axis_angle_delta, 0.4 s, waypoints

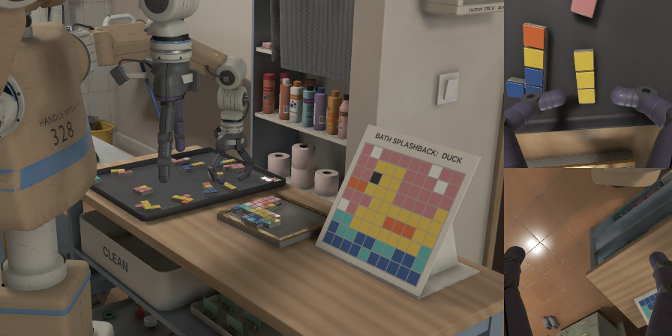R 336 -268 357, 0 0 -100, 0 100 0, 126, tips 0 -74 146, 0 74 147. L 355 554 25, -1 -1 -100, 79 61 -1, 42, tips 0 30 130, 0 -29 131. Base. Camera 510 -1300 688, -5 95 -32, 100 6 1

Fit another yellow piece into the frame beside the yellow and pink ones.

right position: 0.0 0.0 0.0; index: 0.0 0.0 0.0
left position: 0.0 -0.1 -0.7; rotation: 0.51 -0.82 -0.24 0.2; gripper: 4.2; thumb: 0.0 0.1 0.0; index: 0.0 0.0 0.0
